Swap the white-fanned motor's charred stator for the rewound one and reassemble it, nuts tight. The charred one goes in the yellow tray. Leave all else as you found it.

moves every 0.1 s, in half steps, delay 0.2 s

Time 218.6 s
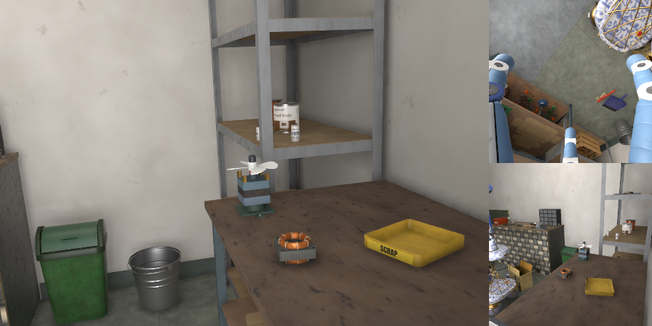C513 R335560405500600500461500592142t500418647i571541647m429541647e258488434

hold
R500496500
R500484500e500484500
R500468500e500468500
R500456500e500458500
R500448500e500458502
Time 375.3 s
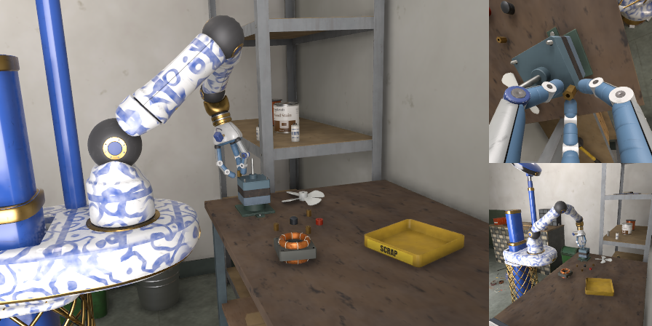C513 R490579567525596485445527579021t500481647i516510647m484509646e486484503

R500500500531612482500
R500500500531614482500e475480508
R500498500531614482500
R500498500531614482500
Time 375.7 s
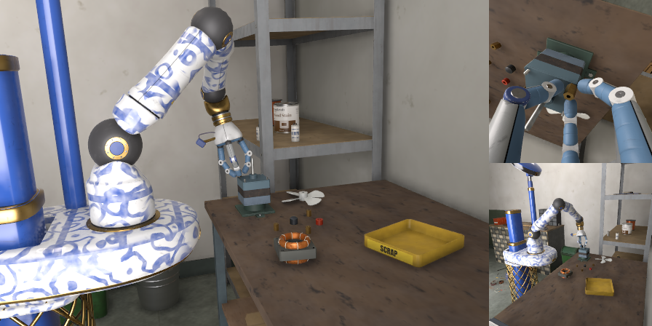C513 R490579567525596485525509596021t500481647i516510647m484509646e480479505

R498500500531612482500e472484510
R500500500531612482500
R502498498531612482500
R500498500531614482500e472486510
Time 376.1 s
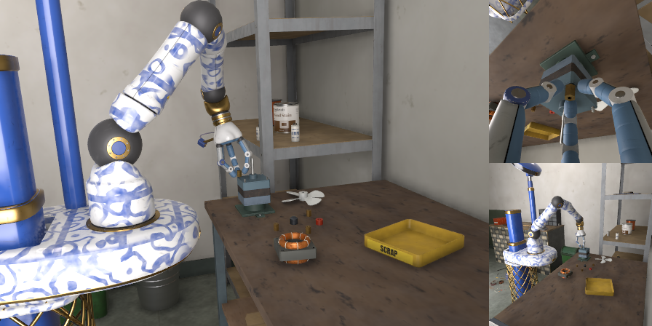C513 R490579567525596485588484546021t500481647i516510647m484509646e474475507

R500500500529614482500
R500500500529612482500
R500498500531614480500e473488508
R500498498529606482500
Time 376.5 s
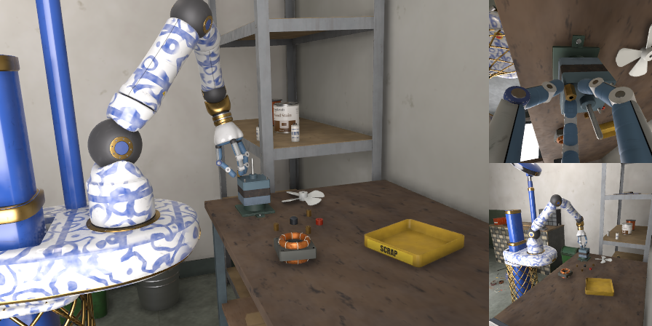C513 R490579567525596484588471463021t500481647i516510647m484509646e467472510

R500500498518568488500
hold
hold
hold
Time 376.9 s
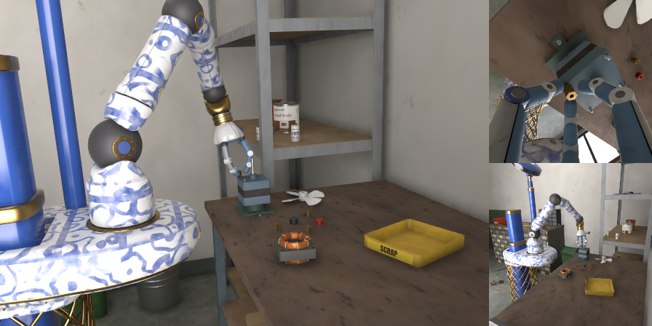C513 R490579567525596485555473421021t500481647i516510647m484509646e464471511

R500498500500498500500t500505500i495497500m504498501
hold
R500500500500498500500t500505500i495497499m504497500
R500500500498490502500t500505500i494496499m505497499
R500500500487452508500t500505500m505497500
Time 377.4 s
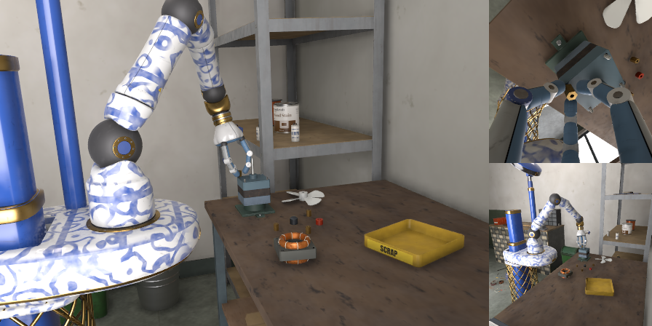C513 R490578567525596485556473421014t500486647i513508647m487508647e464471511

R500500500476410515500t500501499i498499499m502499499e523508491
R500500500469388518500t500505497i493496496m507496496
R500500498469384520500t500509494i489492492m513493491
R500500500469384520500t500512494i487491491m515492490e532516488
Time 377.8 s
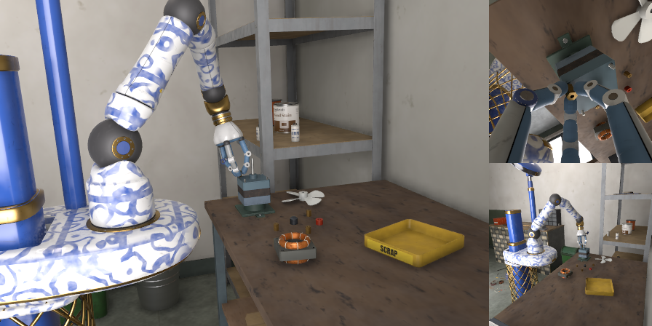C513 R490578567525596485585471457011t500487647i511507647m488507648e468472509

R500500500469384520500t500511494m515493491
R500498500469384518500t500510495i489492493
R498498500469384518500e532518490
R500498500467384517500m516494491
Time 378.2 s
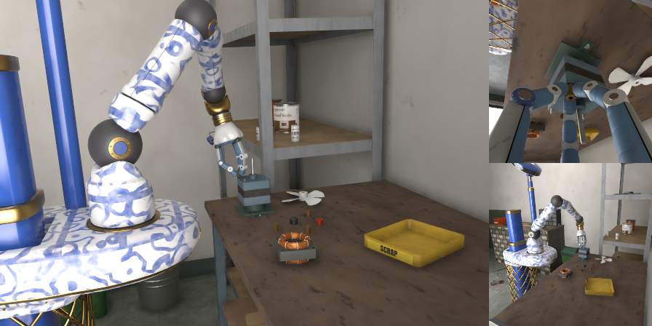C513 R490579567525596485589484542008t500488646i509506645m488505647e474475507

R500498500467384519500
R500498500467384519500e532524490
R500498498469384520500t500511494i491493495
R500500498469384520500
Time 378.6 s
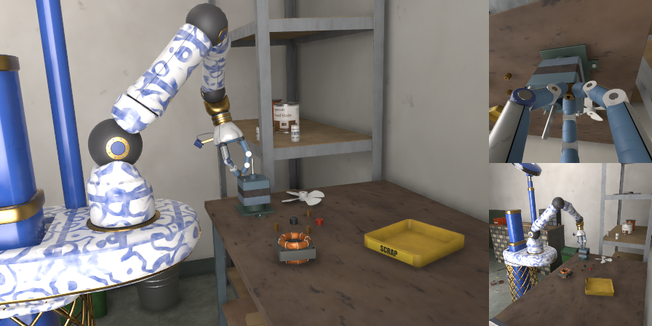C513 R490578567525596485527508596008t500488647i509506645m488505647e481480505

R500500500467384517500e529526494
R500500500467384517500
R500500500469384518500m514495492e529528494
R500500500469382520500
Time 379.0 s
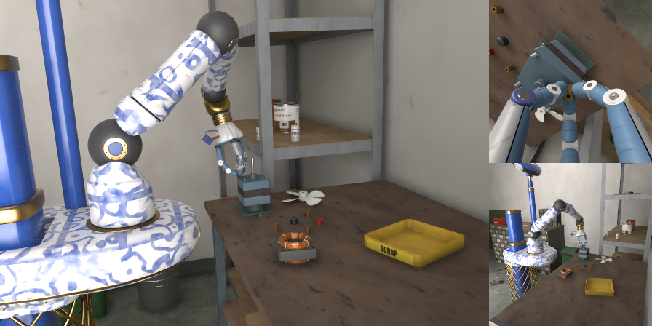C513 R490578567525596485445527579008t500487647i510505646m489505646e486485503

R500500500467382519500
R500500500467384517500i488493493m512495494e523528497
R500500498467384517500
R500500498469384518500m510495495e521528495
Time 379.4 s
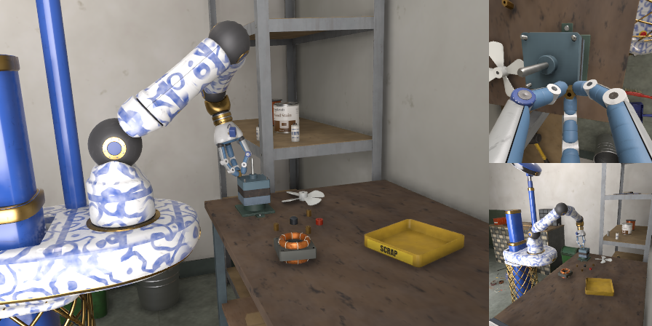C513 R490578567525596485403525503008t500487647i511505647m491505645e492490502

R500500498469384518500
R500500498469384520500e519528497
R500500500469390518500
R502500500480430511500i487491491
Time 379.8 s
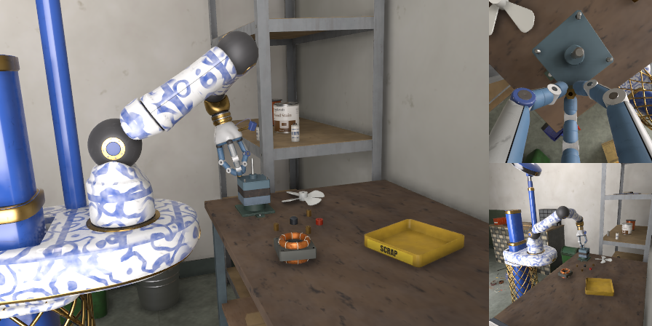C513 R490578567525596485434506425008t500488646i511506647m490505645e496496500

hold
Rt500509496i488492492m509496496
Rt500507497i490493494m507497497
Rt500505498i493494496m505497498
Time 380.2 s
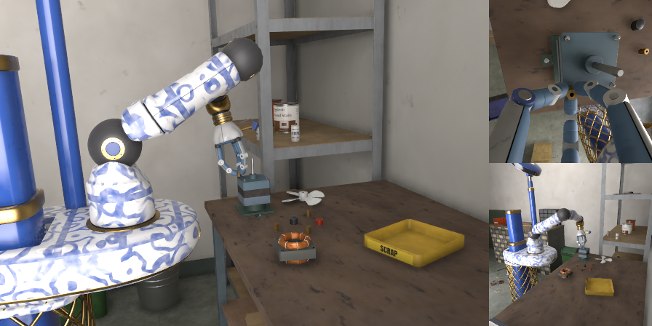C513 R490578567525596485470493405008t500489646i511507647m490506645e497498500

Rt500502499i498498498m502499499
R500500500500502498500t500499500i501500500m500500499
Rt500499500i501501500m499500500
R500500500502508498500t500498500i501501500m499501500
R500500500513546494500t500498500i502501500m498501500e498496500
R500500498524588485500t500496500i503502500m497502500
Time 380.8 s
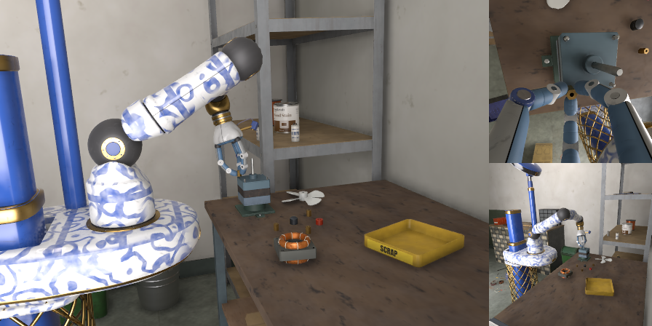C513 R490578567525596485468494405012t500487646i513507647m488507646e497497501

R500500498529608482500m497501500e485478504
R498500500529612482500t500498500m497501500
R498500502531614482500i502501500m499500500e481476505
R498498500531614482500t500499500i501500499
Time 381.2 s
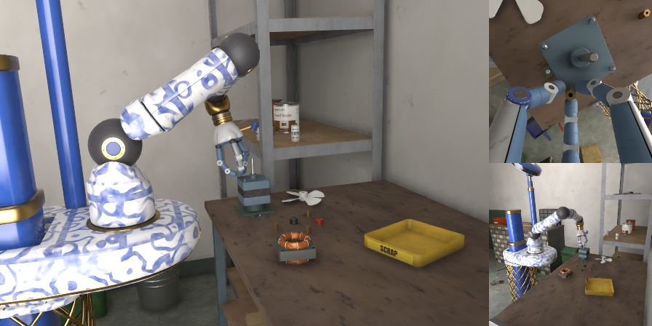C513 R490578567525596485419512442018t500483646i515509647m486509646e494493501

R500498500531614482500m499500500e479476503
R500498500531612482500m499500501
R500500500531614480500t500499501e477476507
R500500500531614480500
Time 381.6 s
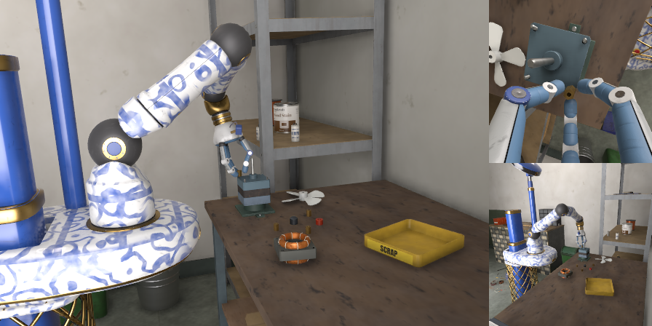C513 R490578567525596485407528524020t500482646i516509647m484509646e489488502

R500500500531614482500t500499500
R500498500531612482500e475478506
R500498500531612482500
R500500500531614482500
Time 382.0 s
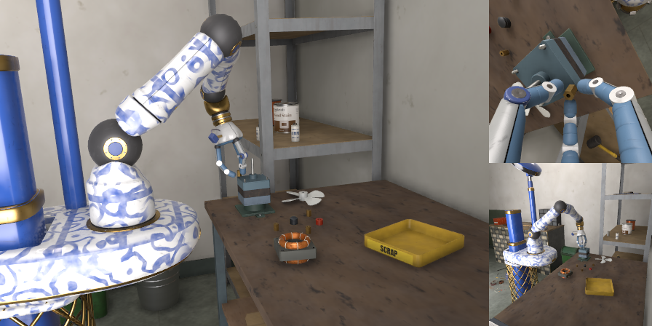C513 R490578567525596485461524589021t500481647i516509646m484509647e484482504

R500500500531614482500e474478510
R500498500531612482500
R500498500531612482500
R498500500531614482500e473484508
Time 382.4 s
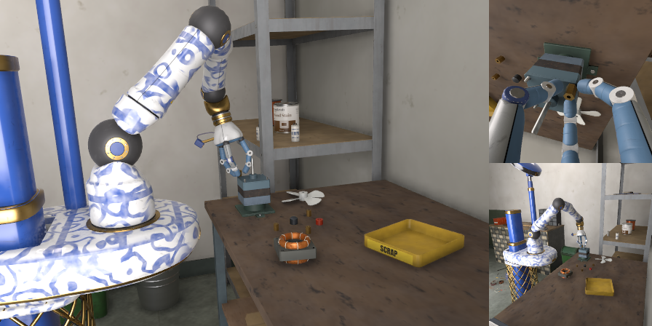C513 R490578567525596485542503591022t500481646i516509646m484509647e478477506

R500500500531614482500
R502498500531612482500
R500498500531612480500e472486510
R500500500529612480500
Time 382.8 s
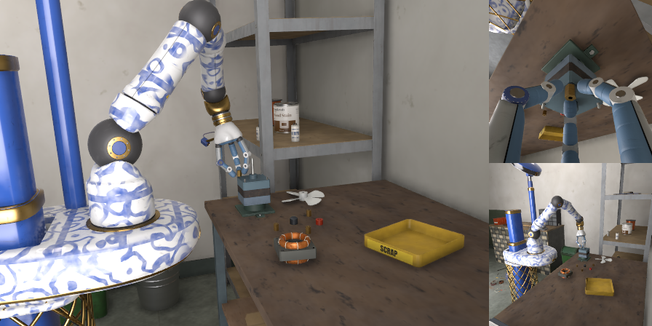C513 R490578567525596485594480528022t500481646i516509646m484509647e471474508

R500500500531612482500
R500498500529606484500
R500498498518568488500
R500500498507526495500
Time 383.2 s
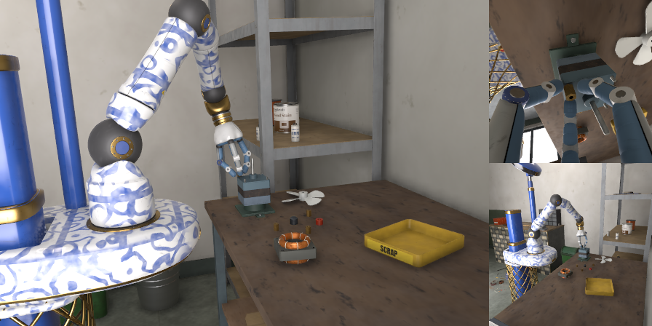C513 R490578567525596485580471447022t500481646i516509646m484509647e466471510

R500500500
hold
Rt500502500i498499500m503499500
R500500500500498500500t500504500i496498500m505498500
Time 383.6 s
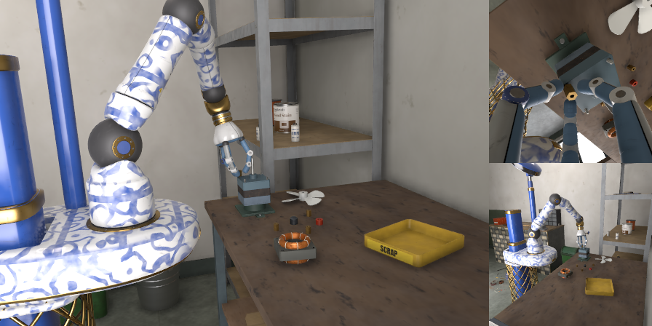C513 R490578567525596485566472430022t500481646i516509646m484509647e465471510

R500500500500496500500t500504500
Rt500504500i496498500m505497500
R500500498498492502500t500504500i496498500m505497500
R500500500487454508500t500504500i496498500m500500499e517508494
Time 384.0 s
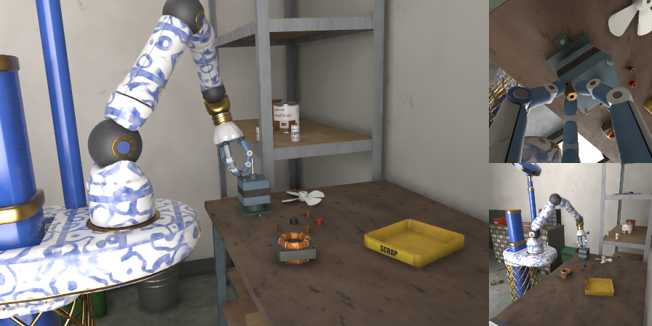C513 R490578567525596485567472431014t500485646i513507647m487507647e465471510

R500500500476410515500t500501500i499500500m502499499
R500500500469388518500t500503498i494496496m508496496
R500500500469384520500t500507496i490493493m514493493e532514488
R500500500469382520500t500510494i487491491m517491490
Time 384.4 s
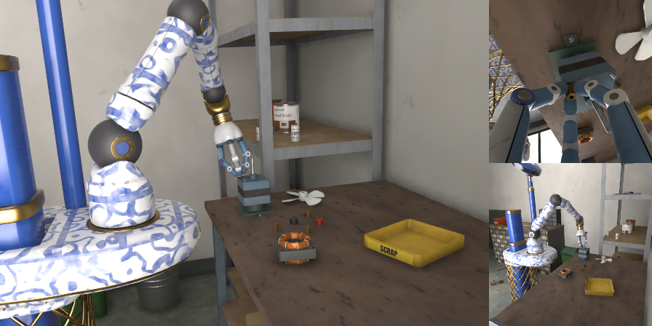C513 R490578567525596485594472480011t500487647i511507647m488507647e468472509

R500498500469384520500e532518488
R498498500467384517500i489493494
R498498500469384518500t500509496m516493491
R498498500469384520500i489494494e534520491
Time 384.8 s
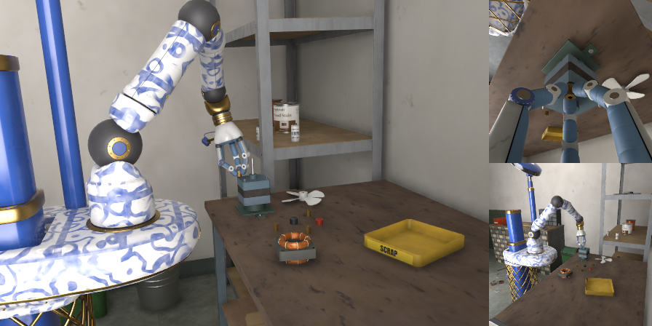C513 R490578567525596485577490563008t500487646i510505645m489505647e475476506

R498498500467382519500
R500500500467384519500e533526493
R500500500467384517500
R500500500469384518500e529526492
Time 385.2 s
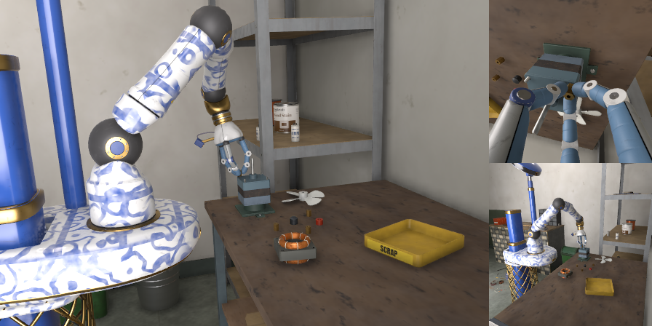C513 R490578567525596485503515599008t500487646i510505645m489505647e482480504

R500500498469384520500
R500498498467384519500t500511494i490495495m515494492e527528492
R500498500467382517500
R500500500467382517500e525528496
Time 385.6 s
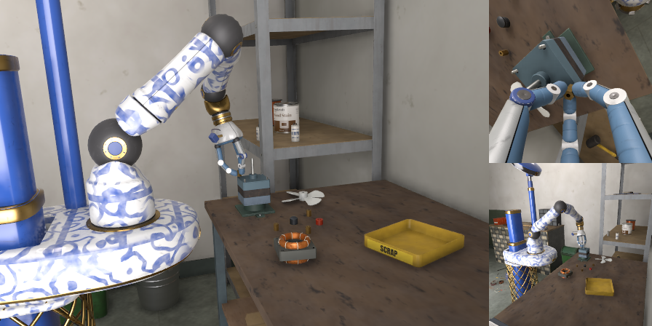C513 R490578567525596485427529562008t500487647i510505645m490505646e488486502

R500500498467384519500i489493494m513494493
R500500498467384519500
R500500498469384518500e523528495
R500500498469384518500i487492492
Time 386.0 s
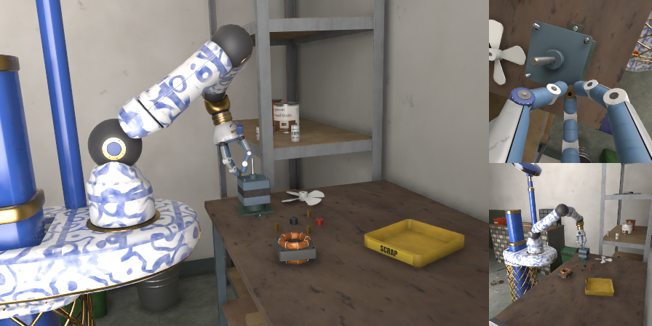C513 R490578567525596485405521478008t500487646i511506647m490505646e492491501

R502500498467384517500
R502500500467382517500e516528498
R502500500469390518500
R502500500480432511500
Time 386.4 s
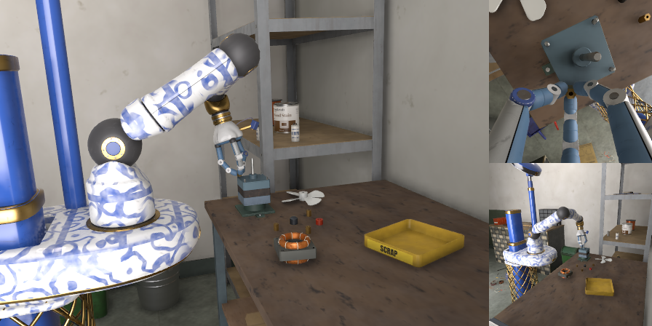C513 R490578567525596485454498411008t500488646i511507647m490506646e496497501

R500500500493474503500
hold
R502500500500500500500t500507496i489491492m511494494
Rt500505498i491492494m509496496
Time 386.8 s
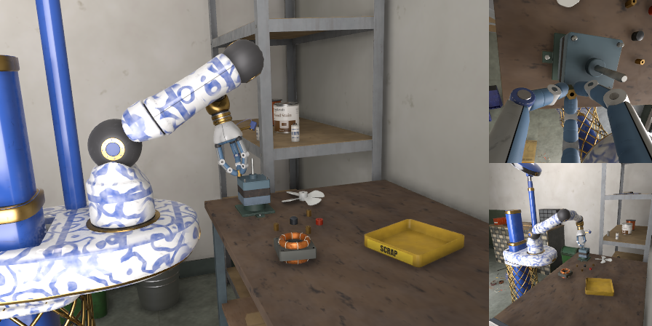C513 R490578567525596486484489402008t500489645i511507647m490506646e498499500

Ri490492493m510495495
Ri492494495m508496496
R500500500500502500500t500502499i497498498m503498499
Rt500500499i500501500m499500500
R502502500500502498500t500499500i501501500m499501500
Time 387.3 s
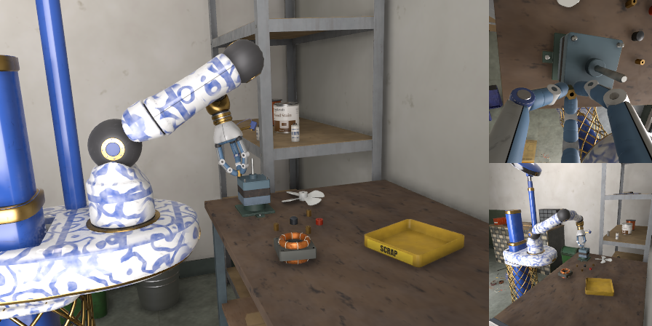C513 R490578567525596485484489402009t500488645i511507647m490506646e498499500

R500502500502508498500t500498500i501501500m498501500
R500500498513546492500t500497500i502501500e498494502
R500500498524588485500t500496500i503502500m497501500
R500500500529610482500
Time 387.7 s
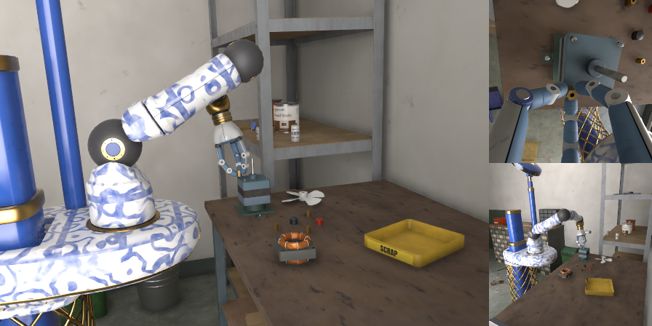C513 R490578567525596485477491403013t500486645i513508647m488508647e497498500

R500498500531612482500i502501500m498501499e483478504
R500498500531612482500t500501500
R498500500531614482500t500500501i501500500m498501500
R498500502531614482500t500499501i501500499e479474507
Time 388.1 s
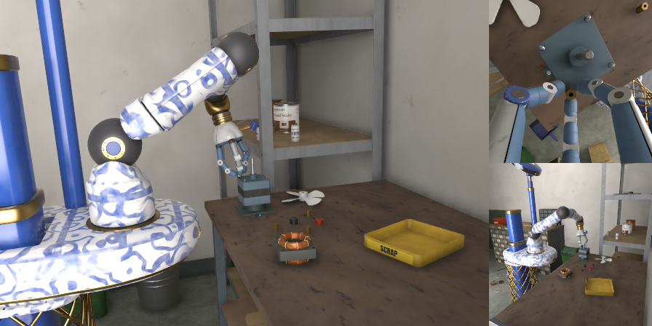C513 R490578567525596485416514448019t500483645i515510647m486509646e494493501

R500500500531614482500t500498501
R500498498531612482500e479476505
R498498500531614482500
R500500500531614482500t500499500e477478507
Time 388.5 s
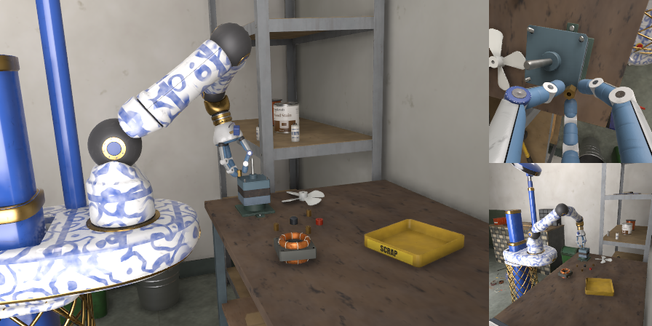C513 R490578567525596485409529531021t500482646i516510646m484509647e489487502

R500500500531614482500
R500498500531612482500
R500498502529612482500e475478508
R500500502531614482500
